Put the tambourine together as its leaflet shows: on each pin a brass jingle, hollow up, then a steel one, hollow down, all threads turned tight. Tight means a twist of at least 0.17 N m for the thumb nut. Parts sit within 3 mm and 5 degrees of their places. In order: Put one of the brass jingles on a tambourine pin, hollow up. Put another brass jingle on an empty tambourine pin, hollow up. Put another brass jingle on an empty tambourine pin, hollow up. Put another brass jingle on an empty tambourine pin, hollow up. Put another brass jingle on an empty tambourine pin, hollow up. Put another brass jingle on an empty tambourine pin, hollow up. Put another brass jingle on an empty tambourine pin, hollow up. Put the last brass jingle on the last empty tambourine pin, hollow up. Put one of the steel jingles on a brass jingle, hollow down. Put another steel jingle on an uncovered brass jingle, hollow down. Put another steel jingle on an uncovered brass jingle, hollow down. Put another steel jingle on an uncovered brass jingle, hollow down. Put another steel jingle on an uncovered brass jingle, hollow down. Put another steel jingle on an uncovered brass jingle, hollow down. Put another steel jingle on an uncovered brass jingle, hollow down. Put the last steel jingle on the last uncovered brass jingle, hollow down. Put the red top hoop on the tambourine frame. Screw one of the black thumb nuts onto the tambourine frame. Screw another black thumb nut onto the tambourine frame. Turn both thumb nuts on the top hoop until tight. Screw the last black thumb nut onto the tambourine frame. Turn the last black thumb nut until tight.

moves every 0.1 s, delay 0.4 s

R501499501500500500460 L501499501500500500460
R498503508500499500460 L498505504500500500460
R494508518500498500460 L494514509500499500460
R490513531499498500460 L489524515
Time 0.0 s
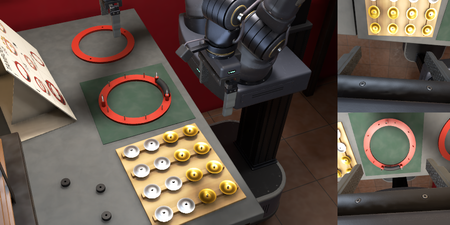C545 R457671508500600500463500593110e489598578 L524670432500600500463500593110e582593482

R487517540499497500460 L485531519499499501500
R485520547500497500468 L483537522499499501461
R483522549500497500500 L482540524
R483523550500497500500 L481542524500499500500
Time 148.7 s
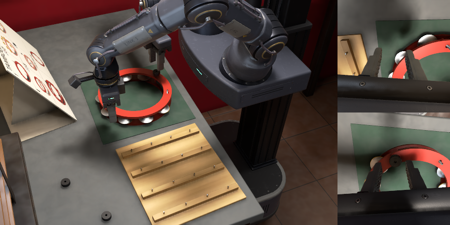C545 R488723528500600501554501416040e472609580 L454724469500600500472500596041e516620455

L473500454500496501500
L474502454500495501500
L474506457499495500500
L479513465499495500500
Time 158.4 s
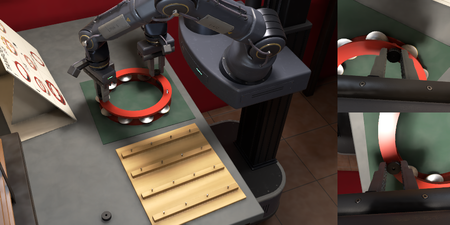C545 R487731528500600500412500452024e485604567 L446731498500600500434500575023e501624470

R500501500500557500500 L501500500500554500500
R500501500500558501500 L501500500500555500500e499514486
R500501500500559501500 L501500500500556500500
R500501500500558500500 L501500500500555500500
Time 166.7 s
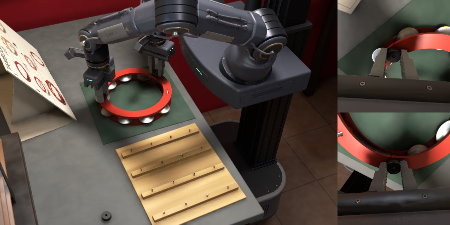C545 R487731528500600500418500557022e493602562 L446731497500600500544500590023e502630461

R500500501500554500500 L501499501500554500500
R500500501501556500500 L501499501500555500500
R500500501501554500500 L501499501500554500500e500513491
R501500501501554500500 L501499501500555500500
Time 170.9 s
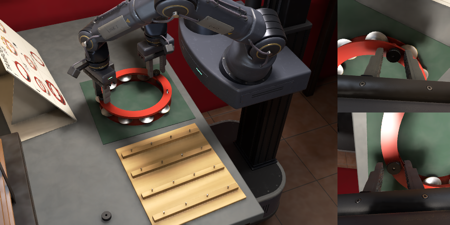C545 R487731528500600500422500438035e482606568 L446731497500600500427500568036e501624470

R501500500500446500500 L501499500500446500500
R501500500500449500500 L501500500500449500500
R500499500500468500500 L501499500500467500500
R501499501500487500500
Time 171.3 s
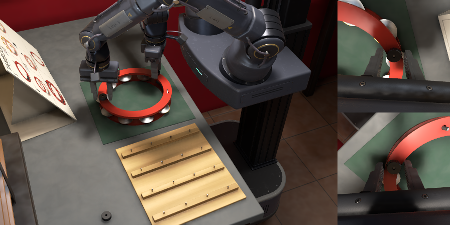C545 R487731528500600500490500401035e474610573 L446731497500600500400500495036e501620477

hold
R501500500500500500465 L501500500500500500465
hold
hold
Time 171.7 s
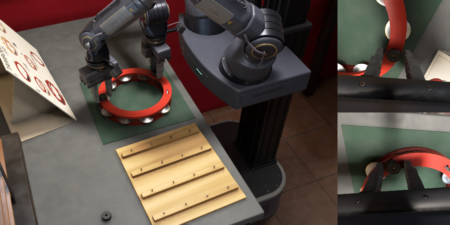C545 R487731528500600501553500415035e469614576 L446731497500600500424500435036e501618484

hold
hold
hold
hold
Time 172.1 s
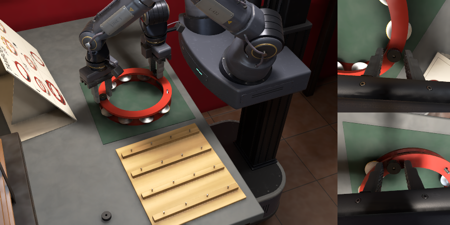C545 R487731528500600501555500417035e468614576 L446731497500600500426500433036e501618484

hold
R501500500500522500500 L501499500500522500500
R501500500500544500500 L501499500500544500500
R501500500500555500500 L501499500500555501500e500508479
R501500500500555500500 L501499500500555501500
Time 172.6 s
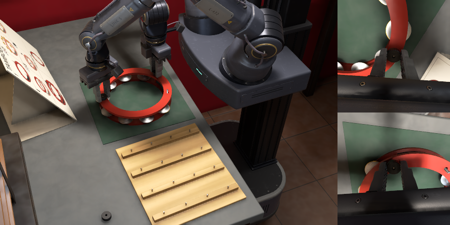C545 R487731528500600501555500417022e468614576 L446731497500600500425500433023e501618484

R501500500500555500500 L501499501500555500500
R501500500500555501500 L501499501500555500500
R501500500500555501500 L501499501500555500500e500510481
R501500500500556500500 L501500500500555500500
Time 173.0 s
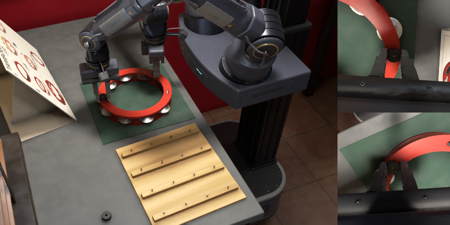C545 R487731528500600500499500400022e472611574 L446731497500600500401500486023e501620479

R501500500500555500500 L501500500500555500500
R501500500500555500500 L501499500500555500500
R501500500500554500500 L501499500500554500500
R501500500500555500500 L501499500500555500500e500513483
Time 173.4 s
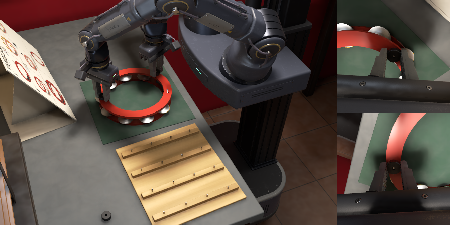C545 R487731528500600500429500430022e479607570 L446731497500600500420500560023e501623472

R500500500500555500500 L501499501500555500500
R500500500500555500500 L501499501500555500500
R500500500500555500500 L501499501500555500500
R500500500500555500500 L501499501500555500500
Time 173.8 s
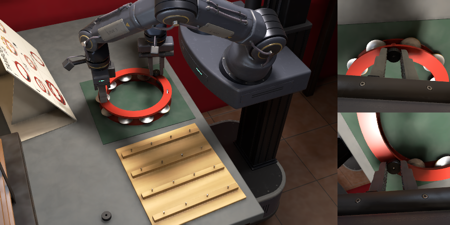C545 R487731528500600500400500501022e487603566 L446731497500600500486500599023e502627466

R500500500500554500500 L501499501500554500500e500514488
R500500500501553500500 L501499501500554500500
R500500500501554500500 L501499501500554500500
R500500500500555500500 L501499501500555500500
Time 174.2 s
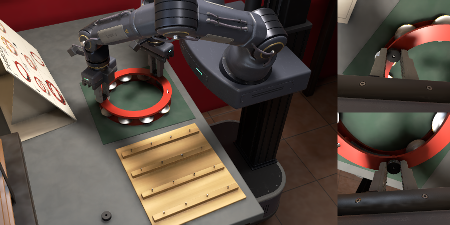C545 R487731528500600499431501572022e495601561 L446731497500600500561500579023e502632460

R500500501500554501500 L501499501500555500500e499513491
R500500501500554501500 L501499501500555500500
R500500501500555500500 L502500501500555500500
R500500501501555500500 L502499501500555500500
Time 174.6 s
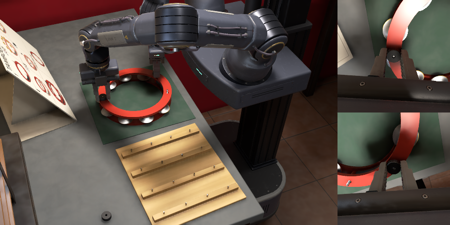C545 R487731528501600500492500600022e502601557 L446731497500600500597500523023e502637455

R500500501501553500500 L501499501500554500500e499513493
R501500501501554500500 L501499501500555500500
R501500501500554501500 L501499501500554500500
R501500501500551501513 L501499502500552500513e499511496
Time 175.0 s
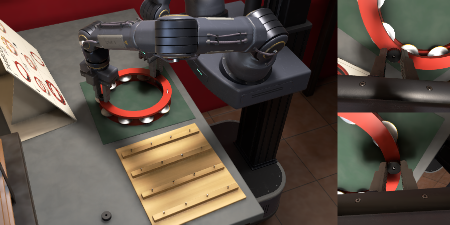C545 R487731527500600500572500569022e511601552 L446731497500600500580500440023e502641452

R501500501500533500500 L501499501500534500500
R501500501500512500500
L501499501500502500500
hold
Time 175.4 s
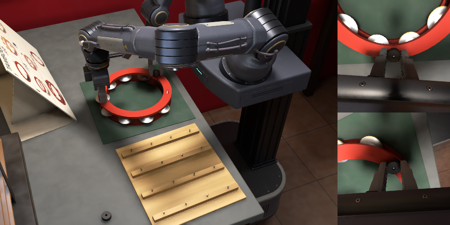C545 R487731527500600500600500499022e519603546 L446731497500600500514500401023e502645450

hold
R500499501
hold
hold
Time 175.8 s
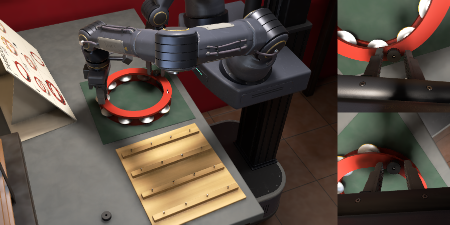C545 R487731527500600500598500479035e523605545 L446731497500600500494500400036e502647449

hold
R501500501500478500500 L501500501499478500500
R501500501500457500500 L501500501499456500500
R500499501500447500500 L500499501500446500500e500491505
R501499501500445500500 L500499500500445500500
R501499500500445500500 L501499500500445500500
R501500501500445500500 L501499501500445500500e499491506
